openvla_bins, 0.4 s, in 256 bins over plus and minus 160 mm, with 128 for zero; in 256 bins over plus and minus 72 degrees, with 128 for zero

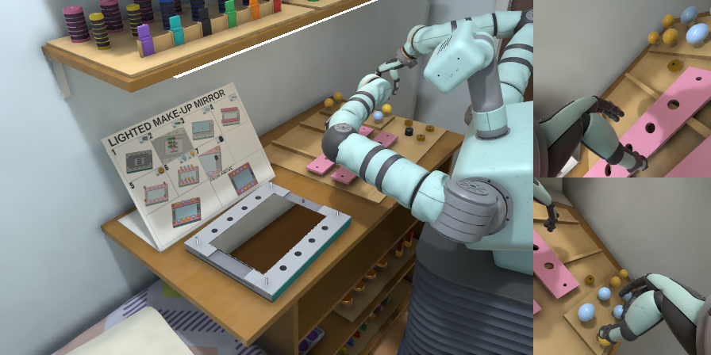R 392 -292 1503, 4 83 55, -84 -27 47, 34, tips 15 6 105, 18 73 105, 4 32 88. L 235 -129 1398, 5 83 55, 78 31 -54, 69, tips 13 2 104, 18 -80 106, 4 -80 105. Base. Camera 754, -5 -83 -56

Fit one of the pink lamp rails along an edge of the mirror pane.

128 128 128 128 128 128 107 128 128 128 128 128 128 128 128 128 129 151 143 129 128 128 218 128 128 128 128 128 128 128 128 128 128 128 128
